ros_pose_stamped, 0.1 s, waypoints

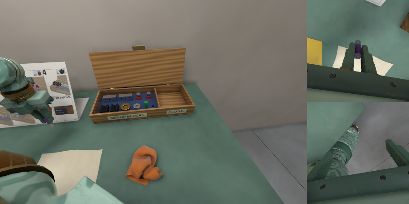R 298 -285 1108, 0 0 -100, 0 -100 0, 110. L 220 541 991, -2 0 -100, 63 -78 -1, 14. Base. Head 26 43. Camera 154 36 1345, 66 32 -68, 43 -90 0
right_pose: {position: {x: 0.2977, y: -0.2851, z: 1.1075}, orientation: {x: 1.000, y: 0.000, z: 0.000, w: 0.000}}
right_gripper: {position: 0.1100}
left_pose: {position: {x: 0.2202, y: 0.5412, z: 0.9909}, orientation: {x: -0.943, y: -0.332, z: 0.008, w: 0.005}}
left_gripper: {position: 0.0135}
base: {forward: 0.0000, left: 0.0000, turn_left: 0.000}
head: {pan: 0.449, tilt: 0.750}

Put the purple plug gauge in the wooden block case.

right_pose: {position: {x: 0.2974, y: -0.2851, z: 1.1077}, orientation: {x: 1.000, y: 0.000, z: 0.000, w: 0.000}}
left_pose: {position: {x: 0.2439, y: 0.5202, z: 0.9913}, orientation: {x: -0.933, y: -0.359, z: 0.005, w: 0.004}}
left_gripper: {position: 0.0000}
base: {forward: 0.0002, left: 0.0008, turn_left: 0.000}
head: {pan: 0.446, tilt: 0.749}
